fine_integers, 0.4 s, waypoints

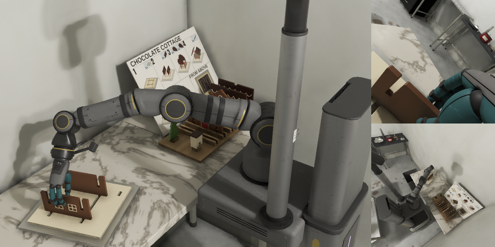R 464 425 80, -3 -1 -100, -33 94 0, 17, tips 12 24 105, 18 54 105, 3 54 105. Base. Camera -429 988 946, 53 -66 -53, -79 -61 -3
46386,42527,7965,5227,-30682,4,1738,1246,2425,10464,1768,5420,10536,316,5425,10521,0,0,0

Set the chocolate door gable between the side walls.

46418,42122,11754,5227,-30683,4,1757,1256,2396,10468,1765,5429,10534,307,5435,10518,12,8,0
